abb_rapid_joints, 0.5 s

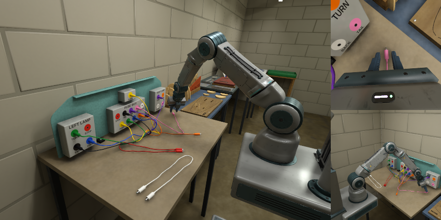R joints 10 50 -22 94 14 12 15, 633 -321 38, 33 -37 -87, -75 -66 0, 30. Torso joints 556. Base. Camera 173 723 492, 42 -83 -37, -88 -46 4
MoveAbsJ [10.4,50.0,-21.7,93.9,14.5,11.6,14.6], vmax, fine, tool0;
g_MoveTo 30.3;
Set_torso [556.0];
Set_base [0.0,0.0,0.0];

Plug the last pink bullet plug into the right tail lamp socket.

MoveAbsJ [10.3,53.0,-21.6,93.2,15.3,9.8,15.7], vmax, fine, tool0;
